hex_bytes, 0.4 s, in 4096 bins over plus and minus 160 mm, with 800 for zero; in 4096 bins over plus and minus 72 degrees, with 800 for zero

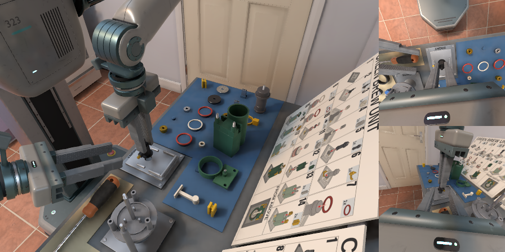R -195 452 377, 76 34 55, 58 0 -81, 46. L -129 469 426, 0 100 0, 48 0 87, 17. Camera 538, -3 70 72, 100 4 0

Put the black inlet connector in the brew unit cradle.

800800800800800800A497FE80089A7FF800806F04
